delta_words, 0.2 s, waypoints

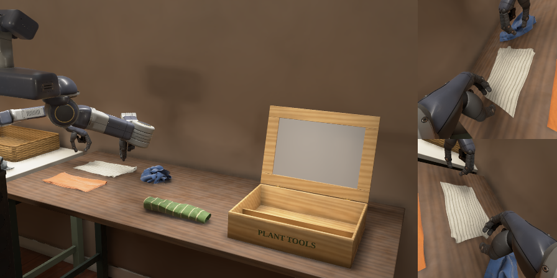R -398 619 1999, -5 100 -1, -22 0 98, 24, tips 15 28 124, 23 67 126, 6 67 125, -10 40 66, -22 39 60. L -640 623 2125, 2 100 -4, -92 0 -38, 31, tips 15 -25 124, 24 -71 125, 6 -71 125, -10 -40 66, -21 -39 59. Base. Camera 1538, 1 25 97, 100 -2 0

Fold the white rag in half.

R left 22 down 14 near 3 cw 1 open 1t500499500i500500500m500500500r500500500l500500500 L left 2 down 15 near 12 tipaway 0 close 17t501486497i500508499m500508498r500500499l500500499 B500500500
